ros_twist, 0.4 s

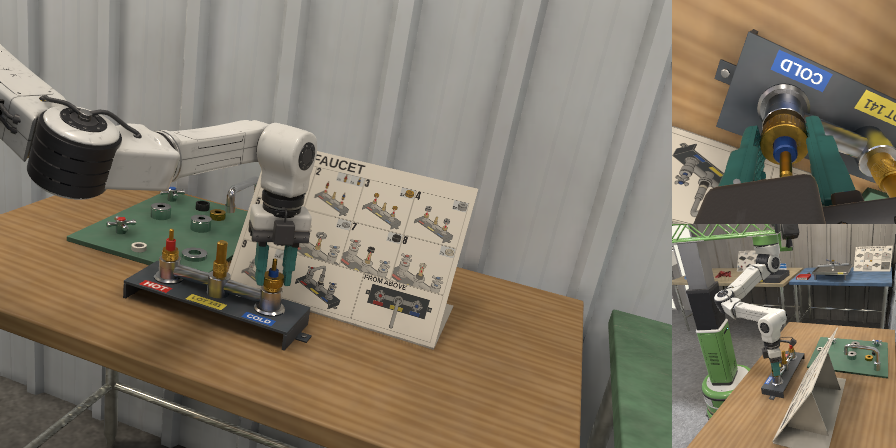R 400 -546 100, 0 0 -100, -32 95 0, 36. Base. Camera -639 -658 606, 94 2 -35, 7 -99 14

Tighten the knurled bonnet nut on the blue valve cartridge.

twist: {linear: {x: 0.000, y: 0.000, z: 0.000}, angular: {x: 0.00, y: 0.01, z: -0.76}}
gripper: {position: 0.051}
cmd_vel: {linear: {x: 0.000, y: 0.000}, angular: {z: 0.000}}
